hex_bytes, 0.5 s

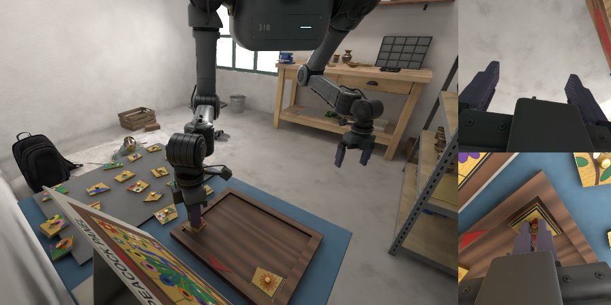R -93 435 412, 0 100 0, -42 -1 91, 11. L 468 444 704, 0 100 0, -99 0 -12, 94. Base. Camera 496, 0 49 87, 100 0 0

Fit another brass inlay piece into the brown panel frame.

7FF7EF82F81A801851FFF800800800800800800000800800800
